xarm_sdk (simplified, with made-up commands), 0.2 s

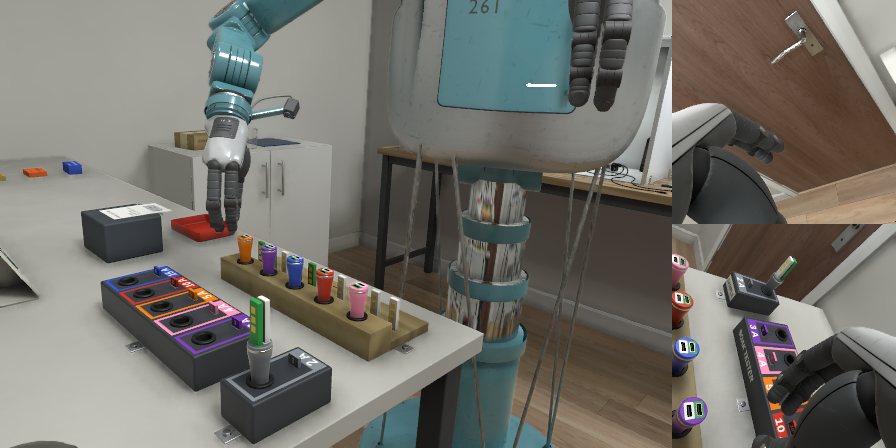R 382 -317 120, 0 0 -100, 94 35 0, 28, tips 15 26 123, 24 69 125, 6 69 125. L 464 92 310, 0 0 -100, -100 0 0, 96, tips 15 12 123, 21 -106 124, 4 -106 125. Base. Camera 947 70 313, -89 -36 -28, -39 92 4
right.set_servo_cartesian([382.4, -316.8, 119.8, 180.0, 0.3, 110.3])
right.set_gripper_position(251)
right.move_thumb(15.4, 25.8, 123.3)
right.move_index(23.6, 68.8, 125.0)
right.move_middle(6.4, 69.5, 125.3)
left.set_servo_cartesian([463.6, 92.2, 309.8, 180.0, 0.0, -90.0])
left.set_gripper_position(850)
left.move_thumb(15.2, 12.0, 123.1)
left.move_index(21.2, -105.7, 124.2)
left.move_middle(4.1, -106.2, 125.3)
base.move(0.0, 0.0, 0.0)

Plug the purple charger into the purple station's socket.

right.set_servo_cartesian([377.8, -309.6, 118.8, 180.0, 0.3, 116.8])
right.set_gripper_position(280)
right.move_thumb(15.2, 23.4, 123.5)
right.move_index(23.8, 70.2, 125.2)
right.move_middle(6.3, 70.3, 124.8)
base.move(0.0, 0.1, 0.0)
